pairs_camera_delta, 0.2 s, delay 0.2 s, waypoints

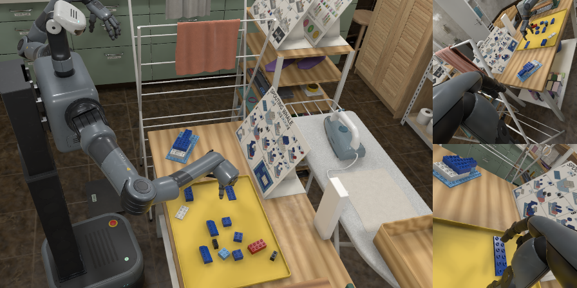R 32 172 1657, -8 72 68, 28 -64 71, 49, tips 17 2 124, 28 90 125, 6 44 75, -13 40 67. L -498 -487 1831, -7 73 68, -92 -30 24, 96, tips 17 13 122, 29 -106 123, 6 -107 125, -18 -107 121. Base. Camera 2129, 7 -73 -68

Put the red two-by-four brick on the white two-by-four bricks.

R: position x=+46 y=+67 z=-70 rotation rx=-1.9 ry=+14.8 rz=+13.2 thumb thumb_x=-1 thumb_y=-1 thumb_z=+0 index index_x=+0 index_y=+0 index_z=+0 middle middle_x=+0 middle_y=+0 middle_z=+0 ring ring_x=+0 ring_y=+0 ring_z=+0 | L: position x=+0 y=+0 z=+0 | base forward=+0 left=+0 turn_left=+0.0
